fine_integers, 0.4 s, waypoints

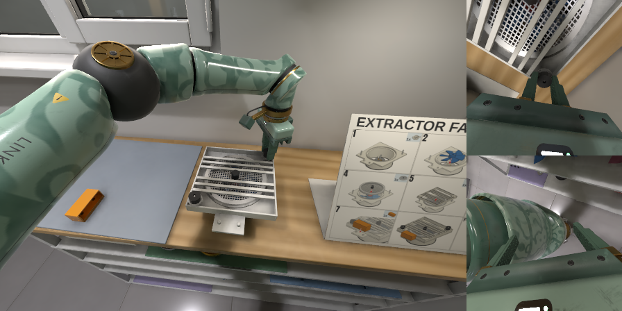R 140 -222 561, 19 52 -83, 61 -73 -31, 110. L 587 -43 902, 2 0 -100, 91 41 2, 26. Base. Head 7 44. Camera 205 10 1247, 71 9 -70, 13 -99 0
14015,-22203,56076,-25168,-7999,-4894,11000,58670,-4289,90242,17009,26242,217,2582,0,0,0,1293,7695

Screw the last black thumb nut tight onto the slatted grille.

13995,-22194,56102,-25170,-8000,-4896,11000,58698,-4210,90289,20617,23571,276,0,0,6,1,1277,7712
